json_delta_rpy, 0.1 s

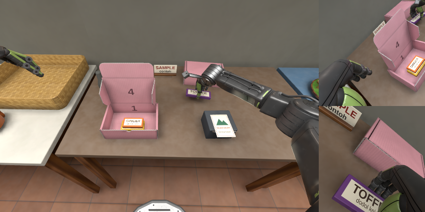R 659 -206 62, -1 1 -100, 99 -17 -1, 45, tips 15 16 124, 21 76 125, 4 76 125, -12 76 122, -28 73 109. L 393 378 345, -7 -15 -99, -90 43 0, 96, tips 15 12 123, 21 -104 125, 4 -107 125, -13 -107 122, -28 -103 103. Base. Head 0 49. Camera 102 1 592, 66 0 -75, 0 -100 0

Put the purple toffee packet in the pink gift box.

{"right": {"position": {"x": -12.5, "y": 8.6, "z": 13.5}, "rotation": {"roll": 0.0, "pitch": -0.1, "yaw": 0.5}, "grip": 0.32}}
